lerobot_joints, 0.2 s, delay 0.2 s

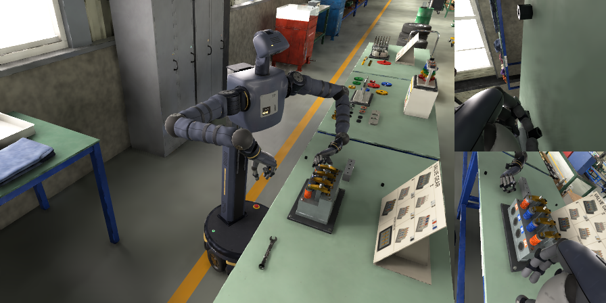R joints 97 81 -88 99 124 -79 -58, 450 -365 1088, 0 0 -100, 24 97 0, 24, tips 15 27 124, 23 66 126, 7 66 126, -10 40 66, -21 39 59. L joints 55 67 -94 110 -35 33 14, 405 138 867, 57 -58 -58, 70 71 -3, 4, tips 17 -31 106, 19 -55 109, 7 -44 67, -10 -42 60, -21 -40 54. Torso joints 727. Base. Camera 1140 -1125 1823, -65 55 -53, 63 77 3
{"right_j1.pos": 96.7, "right_j2.pos": 80.6, "right_j3.pos": -87.9, "right_j4.pos": 98.8, "right_j5.pos": 123.7, "right_j6.pos": -78.5, "right_j7.pos": -58.4, "right_grip.pos": 25, "right_thumb_x.pos": 15.2, "right_thumb_y.pos": 27.5, "right_thumb_z.pos": 124.1, "right_index_x.pos": 23.3, "right_index_y.pos": 66.2, "right_index_z.pos": 125.5, "right_middle_x.pos": 6.7, "right_middle_y.pos": 65.9, "right_middle_z.pos": 125.6, "right_ring_x.pos": -10.2, "right_ring_y.pos": 40.0, "right_ring_z.pos": 66.0, "right_little_x.pos": -21.4, "right_little_y.pos": 38.8, "right_little_z.pos": 59.4, "left_j1.pos": 55.0, "left_j2.pos": 66.6, "left_j3.pos": -93.6, "left_j4.pos": 110.5, "left_j5.pos": -35.1, "left_j6.pos": 32.7, "left_j7.pos": 14.4, "left_grip.pos": 4, "left_thumb_x.pos": 17.4, "left_thumb_y.pos": -30.6, "left_thumb_z.pos": 106.0, "left_index_x.pos": 19.0, "left_index_y.pos": -54.6, "left_index_z.pos": 108.8, "left_middle_x.pos": 6.6, "left_middle_y.pos": -43.8, "left_middle_z.pos": 67.2, "left_ring_x.pos": -9.6, "left_ring_y.pos": -41.7, "left_ring_z.pos": 59.8, "left_little_x.pos": -21.1, "left_little_y.pos": -40.3, "left_little_z.pos": 54.1, "t1.pos": 727.3, "forward.pos": 0.0, "left.pos": 0.0, "turn_left.pos": 0.0}

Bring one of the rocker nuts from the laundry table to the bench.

{"right_j1.pos": 96.7, "right_j2.pos": 80.6, "right_j3.pos": -87.9, "right_j4.pos": 98.8, "right_j5.pos": 123.7, "right_j6.pos": -78.5, "right_j7.pos": -58.4, "right_grip.pos": 24, "right_thumb_x.pos": 15.1, "right_thumb_y.pos": 27.8, "right_thumb_z.pos": 124.3, "right_index_x.pos": 23.3, "right_index_y.pos": 66.3, "right_index_z.pos": 125.6, "right_middle_x.pos": 6.6, "right_middle_y.pos": 65.6, "right_middle_z.pos": 125.4, "right_ring_x.pos": -10.3, "right_ring_y.pos": 40.0, "right_ring_z.pos": 66.1, "right_little_x.pos": -21.4, "right_little_y.pos": 39.4, "right_little_z.pos": 59.0, "left_j1.pos": 54.6, "left_j2.pos": 66.3, "left_j3.pos": -93.5, "left_j4.pos": 110.0, "left_j5.pos": -35.0, "left_j6.pos": 32.7, "left_j7.pos": 13.9, "left_grip.pos": 1, "left_thumb_x.pos": 17.4, "left_thumb_y.pos": -31.3, "left_thumb_z.pos": 105.4, "left_index_x.pos": 19.4, "left_index_y.pos": -51.7, "left_index_z.pos": 107.2, "left_middle_x.pos": 6.6, "left_middle_y.pos": -43.9, "left_middle_z.pos": 66.9, "left_ring_x.pos": -9.8, "left_ring_y.pos": -41.7, "left_ring_z.pos": 59.2, "left_little_x.pos": -20.8, "left_little_y.pos": -40.5, "left_little_z.pos": 53.3, "t1.pos": 727.3, "forward.pos": 0.0, "left.pos": 0.0, "turn_left.pos": 0.0}
